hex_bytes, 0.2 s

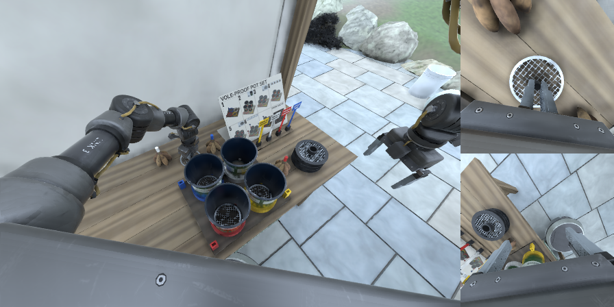R 465 436 274, 0 100 0, 21 0 -98, 110. L -216 725 532, -14 99 7, 46 0 89, 13. Base. Camera 752, 0 80 60, 100 0 0

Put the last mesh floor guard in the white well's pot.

80080080080080080000080E8017AE800800800FFF800800800
